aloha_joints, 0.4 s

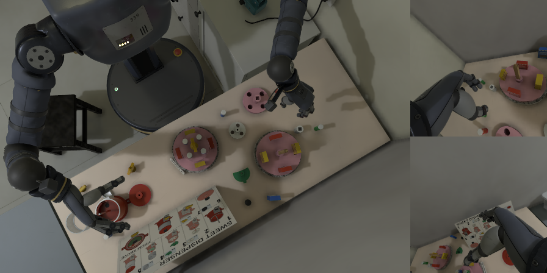R joints 38 47 3 124 65 -90 88, 517 -247 411, 30 79 -54, 87 -45 -18, 96, tips 15 -12 123, 21 106 124, 4 106 125, -13 107 122, -28 104 102. L joints 47 60 -49 116 37 -89 78, 535 326 179, 4 -5 -100, -84 -54 -1, 42, tips 15 -18 124, 23 -75 126, 6 -76 125, -10 -40 66, -21 -39 60. Torso joints 634. Camera 571 -38 1201, -11 7 -99, 53 85 0
[0.829, 1.052, -0.863, 2.029, 0.647, -1.556, 1.368, 0.44, 0.015, -0.018, 0.124, 0.023, -0.075, 0.126, 0.006, -0.076, 0.125, -0.010, -0.040, 0.066, -0.021, -0.039, 0.060, 0.660, 0.821, 0.045, 2.173, 1.138, -1.576, 1.538, 1.00, 0.015, -0.012, 0.123, 0.021, 0.106, 0.124, 0.004, 0.106, 0.125, -0.013, 0.107, 0.122, -0.028, 0.104, 0.102, 0.634]

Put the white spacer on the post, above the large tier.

[0.677, 1.081, -0.804, 1.967, 0.554, -1.364, 1.632, 0.44, 0.015, -0.018, 0.124, 0.023, -0.075, 0.125, 0.006, -0.076, 0.125, -0.010, -0.040, 0.066, -0.022, -0.039, 0.060, 0.660, 0.821, 0.045, 2.174, 1.138, -1.577, 1.538, 1.00, 0.015, -0.012, 0.123, 0.021, 0.106, 0.124, 0.004, 0.106, 0.125, -0.013, 0.107, 0.122, -0.028, 0.104, 0.102, 0.634]
